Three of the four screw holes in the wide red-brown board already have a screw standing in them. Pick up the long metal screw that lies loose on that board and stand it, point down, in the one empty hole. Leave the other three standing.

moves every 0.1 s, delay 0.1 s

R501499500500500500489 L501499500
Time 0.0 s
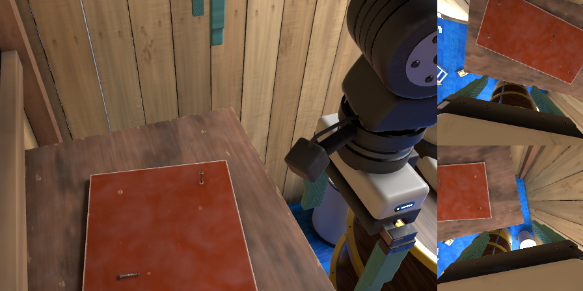C545 R498608446500600500469500595110e585531440 L535605318500600500469500595110e623527331

R500501496
R498505489500501500479
R494510477
R490515464500502500468
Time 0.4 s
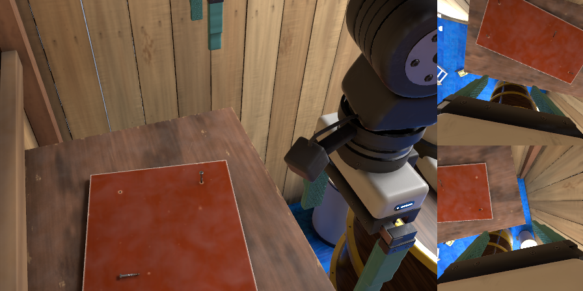C545 R496610443500600500470500595102e585531440 L535604318500600500469500595110e622527331

R487519455500503500500 L502500499
R485520452500503501489
R486519451500502501500
R486519452500502500489
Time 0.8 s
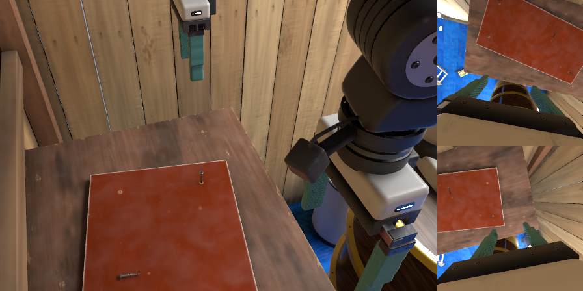C545 R490618423500600500474500596067e577534435 L536605318500600500469500595110e623527331

R485520452500503500500
R485521452500502501490
R485521452499502501500
R486521452499502501489
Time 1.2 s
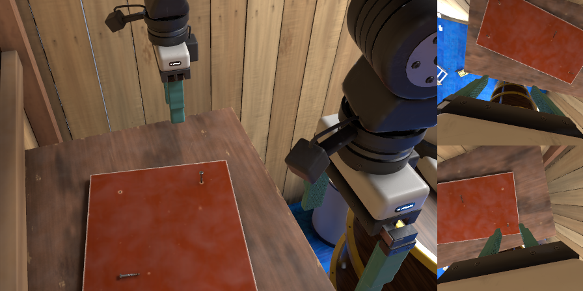C545 R482628401500600501477499597046e567540425 L536605318500600500469500595110e623526331

R486522452500502500500
R486523453500503500489
R486524454
R486525454499502501500 L501499501
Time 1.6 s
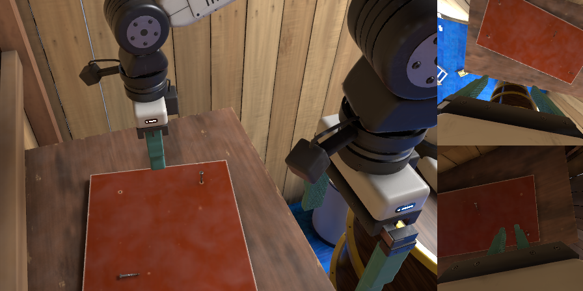C545 R475638380501600501481500598024e556550414 L536605318500600500469500595110e623526331

R486527455499502501500
R486529456500502501500
R487531459500502501500
R488533463500502501500
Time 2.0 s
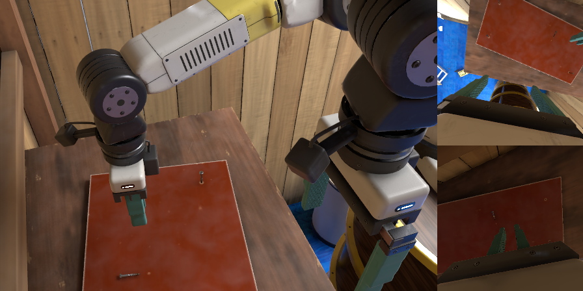C545 R468651360501600501484499599024e547565400 L536605318500600500469500595110e623526331

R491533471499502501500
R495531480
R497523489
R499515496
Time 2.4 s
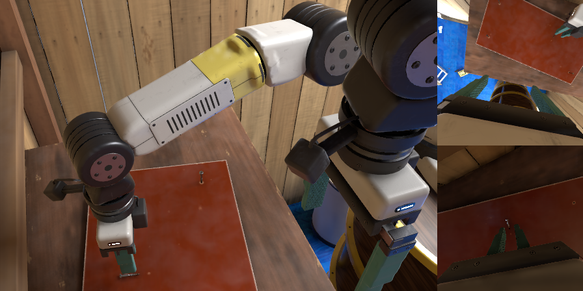C545 R464665348500600500486500599024e541582390 L536605318500600500469500595110e623526331

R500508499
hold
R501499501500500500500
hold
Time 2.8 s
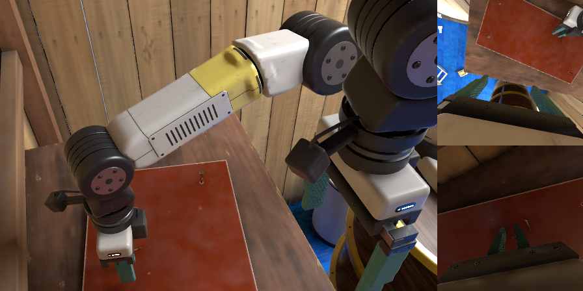C545 R464669347500600500486500599024e540585388 L536604318500600500469500595110e623526331

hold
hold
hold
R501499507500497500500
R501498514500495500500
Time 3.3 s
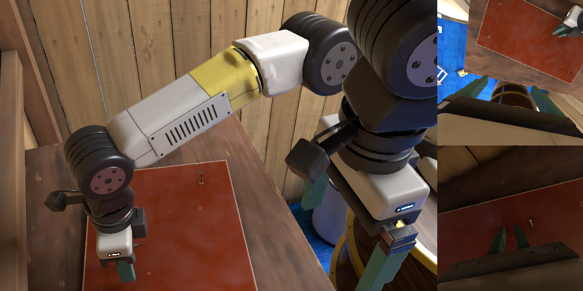C545 R464668347500600500486500599024e540585388 L536604318500600500469500595110e623526331

R501497522500493500500
R501498527500491500500
R500502526500493500500
R500507521500496500500
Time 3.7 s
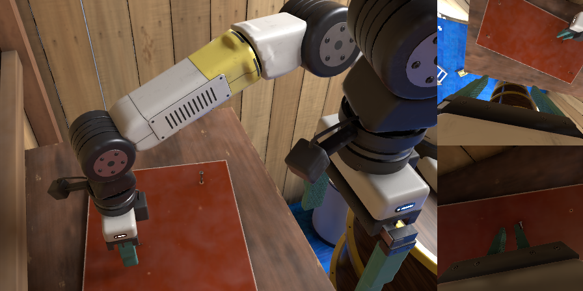C545 R463668356500600500475500597024e540579394 L536604318500600500469500595110e623526331

R501510514
R501510507
R501508503
R501505501
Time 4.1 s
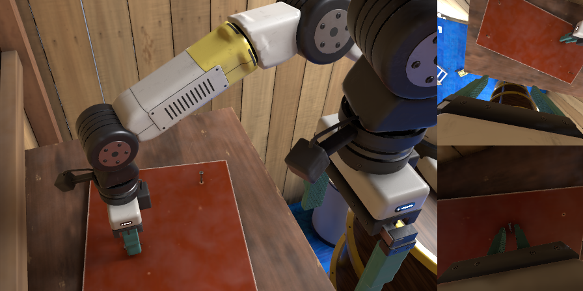C545 R463672362500600500472500596024e540578398 L536604318500600500469500595110e623526331

R502502501
hold
hold
R501499500500500500476
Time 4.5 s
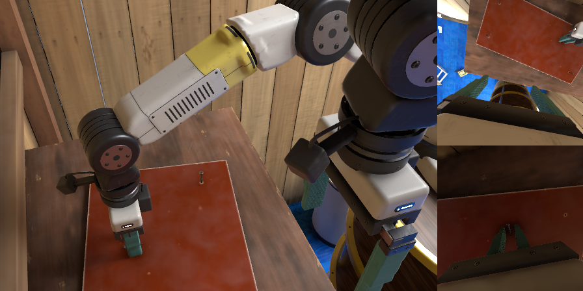C545 R463674362500600500472500596024e540578398 L536604318500600500469500595110e623526331

hold
hold
hold
hold
hold
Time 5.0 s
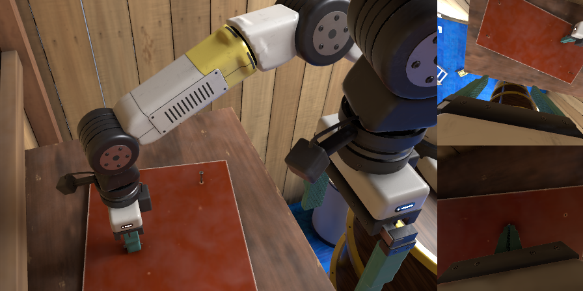C545 R463674362500600500472500596004e540579398 L536604318500600500469500595110e623526331

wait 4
R502499501
hold
R502498501
hold
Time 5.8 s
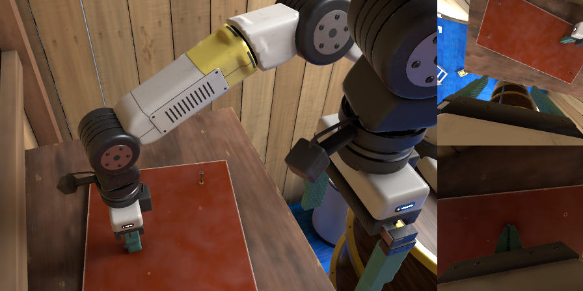C545 R464674362500600500472500596004e540578398 L536604318500600500469500595110e623526331

hold
R504494502500502500500
R509489504500506500500
R515486507500515501500
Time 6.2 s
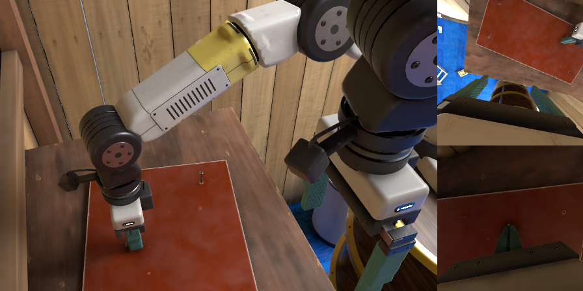C545 R465672363500600500475500597004e540577399 L535605318500600500469500595110e623526331

R521487509500524500500
R525489511500529500500
R527493512500530500500
R527496511500531500500
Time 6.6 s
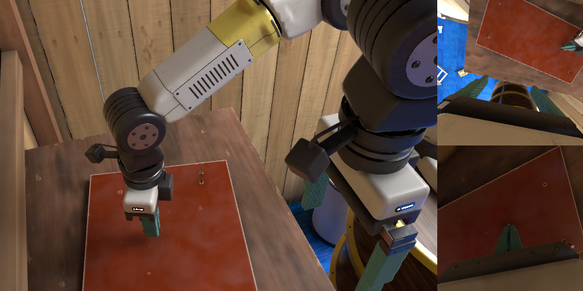C545 R474667367499600500512500599004e547565400 L536604318500600500469500595110e623526331

R526499511500531499500
R524503511500528499500
R522506510500525500500
R518508507500520500500
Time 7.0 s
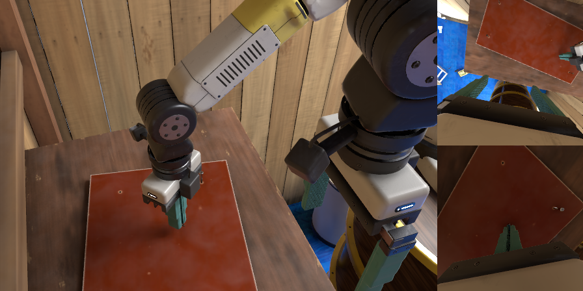C545 R485668371500600500554500584004e554555400 L536604318500600500469500595110e623527331

R513510506500515500500
R507510504500508500500
R503507502500502500520
R502503501
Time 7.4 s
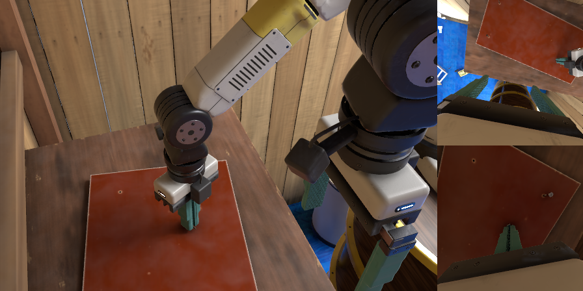C545 R489672373500600500569500572004e557553399 L536604318500600500469500595110e623527331

hold
hold
hold
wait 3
R501496501498500497500
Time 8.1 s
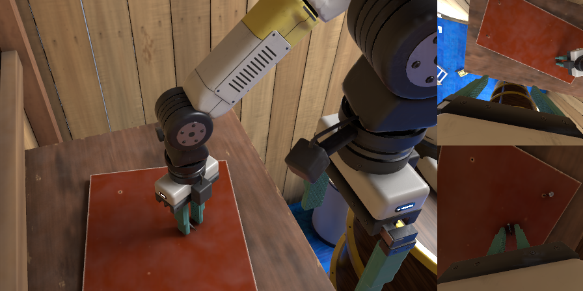C545 R490673373500600500569500572024e557553399 L536604318500600500469500595110e623526331

R500491501494500493500
R499489501488500487500
R499488501483500482500
R499490502479500478500
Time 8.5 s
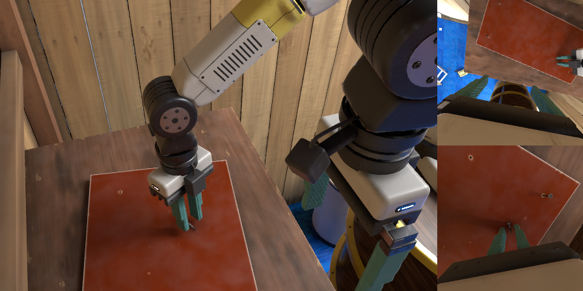C545 R489670374511599491569499572024e553556405 L536604318500600500469500595110e623526331

R500492502478500477500
R500495501479500479500
R500496500482500482500
R501497501487500487500
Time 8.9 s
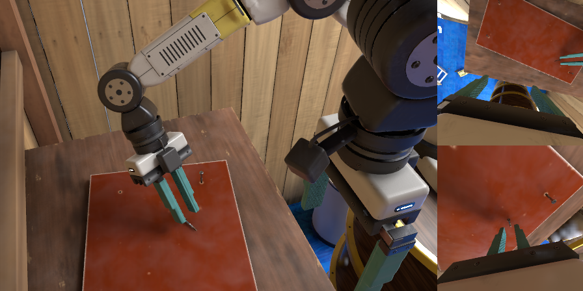C545 R488666374540583462569500573024e539572419 L535605318500600500469500595110e623526331

R501498501492500492500
R502499500496500496500
R502499499499500498500
hold
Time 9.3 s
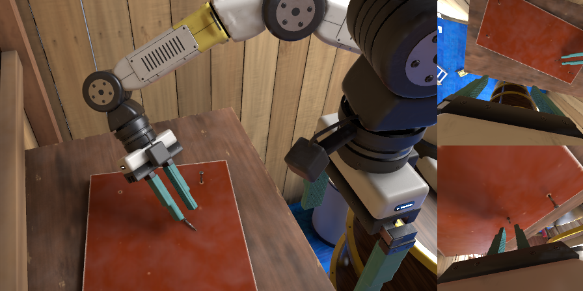C545 R488666375551571451569500573024e534583423 L535604318500600500469500595110e623526331

R501500500
hold
R503504499
R505509498
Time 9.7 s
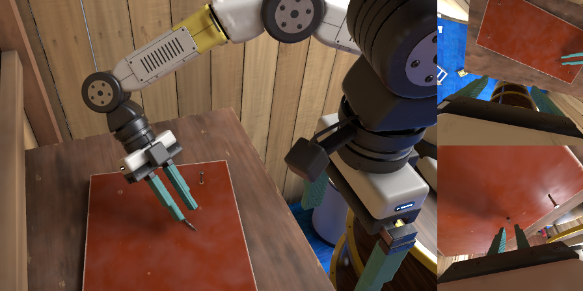C545 R488666375552571451569500573024e533584423 L536604318500600500469500595110e623526331

R505510498
R505509498
R504507498
R503504499
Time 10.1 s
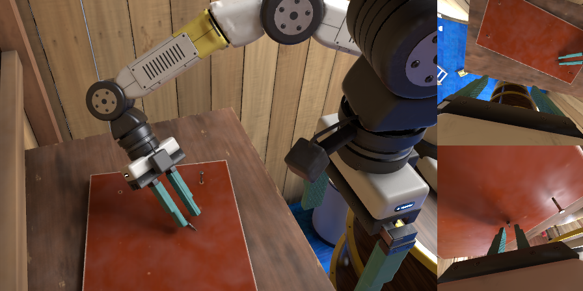C545 R490670374552571451569500573024e533585423 L536604318500600500469500595110e623526331

hold
R501500500
R501500500500500500476
hold
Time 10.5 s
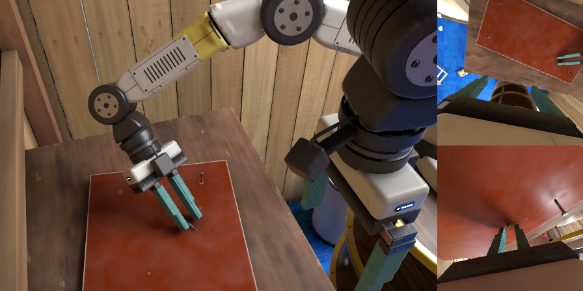C545 R490672373552571451569500573024e533585423 L536604318500600500469500595110e623526331

R501499500
hold
hold
hold
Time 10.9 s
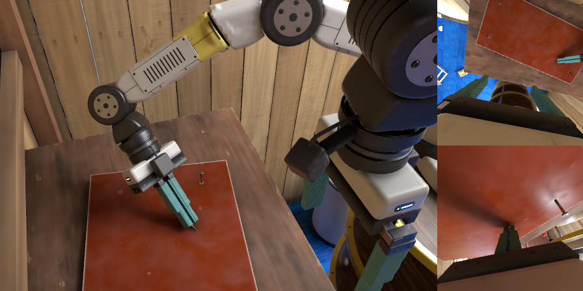C545 R490672373552571451569500573003e533585423 L536604318500600500469500595110e623526331

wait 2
R500493501
R498487502499500502500
R493482505496497511500
R488479508493493520500
R484480512492489527500
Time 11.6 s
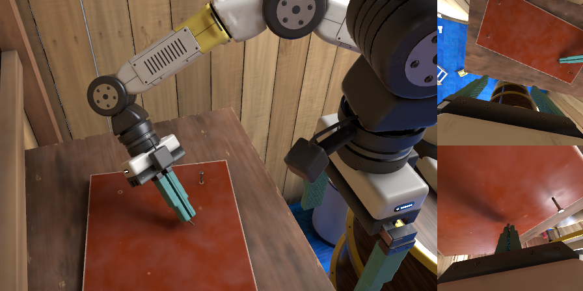C545 R488667374547573450567507574003e535581424 L535605318500600500469500595110e623526331

R480484514493487532500e518468521
R479487514494486534500
R480489514496485534500
R480492514499484534500
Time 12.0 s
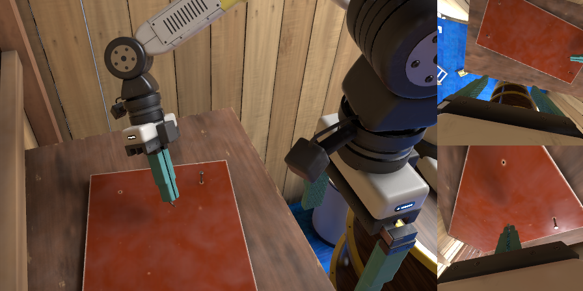C545 R479660380520583449540541582003e544565433 L536604318500600500469500595110e623526331

R479495513502484534500
R480498513504484533500
R480499513506484533500
R480502514509484533500
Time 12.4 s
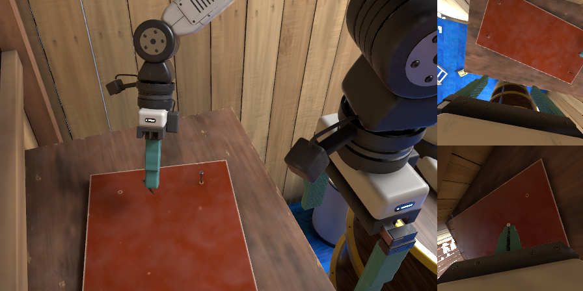C545 R470658386489587452494548588003e552555440 L536604318500600500469500595110e623527331

R481505513511485532500
R482508512512487530500
R484510510512489526500
R488513508510492519500
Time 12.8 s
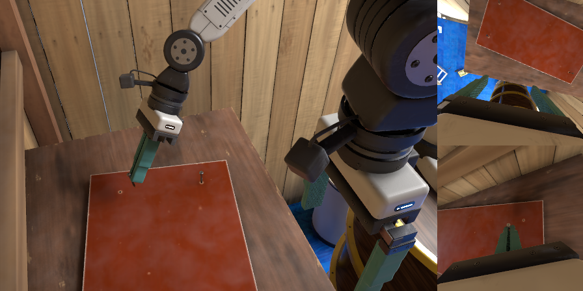C545 R461660392458581459456520587003e556553446 L536604318500600500469500595110e623527331

R491515506507495513500
R495513503504497506500
R498509502
R500504501
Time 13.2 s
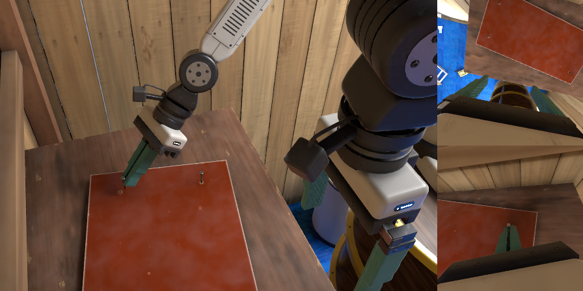C545 R456667395445576464445500584003e553556448 L535605318500600500469500595110e623527331

hold
hold
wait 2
R501499499500500501500
hold
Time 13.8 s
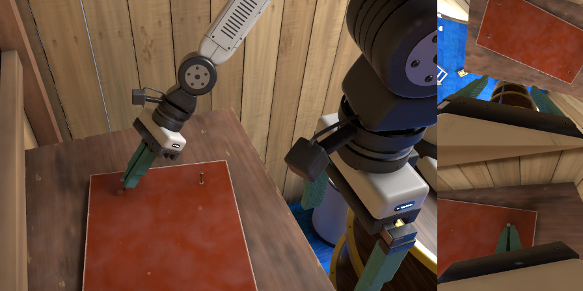C545 R456668395446576464445500584003e553557448 L536604318500600500469500595110e623527331

hold
R499500501
R497501502
R495502502
